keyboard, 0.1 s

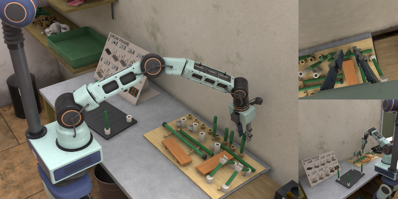R 404 1027 1243, 22 96 15, 58 0 -82, 34. Base. Camera 2012, -1 56 83, 100 1 0

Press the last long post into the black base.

> f1
